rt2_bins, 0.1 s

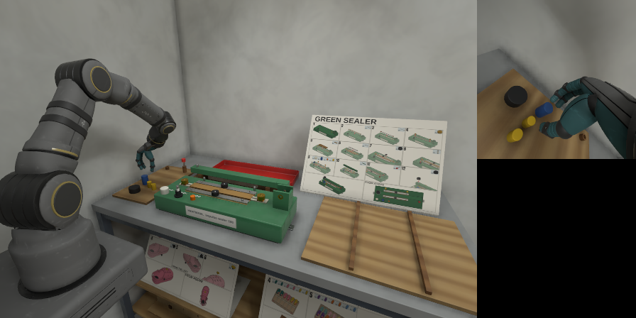R 492 216 93, 0 5 -100, 6 100 5, 37, tips 12 15 104, 20 64 105, 5 64 105. Base. Camera -125 -499 437, 84 43 -34, 44 -90 -3

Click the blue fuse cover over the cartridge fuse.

0 129 133 126 128 128 131 139 128 128 128 128 128 128 128 128 128 128 128 128
